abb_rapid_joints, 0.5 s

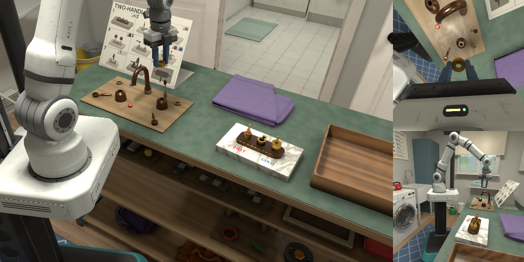R joints -66 20 109 0 52 -72, 254 444 216, 0 0 -100, 67 74 0, 32. Torso joints 579. Base. Camera 461 -622 753, -5 79 -61, 99 10 6
MoveAbsJ [-66.2,19.7,108.6,0.3,51.7,-71.7], vmax, fine, tool0;
g_MoveTo 31.7;
Set_torso [578.9];
Set_base [0.0,0.0,0.0];

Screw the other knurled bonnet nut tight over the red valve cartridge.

MoveAbsJ [-51.2,21.5,107.5,-0.3,50.6,-101.2], vmax, fine, tool0;
g_MoveTo 0.0;
Set_base [0.2,0.0,0.0];
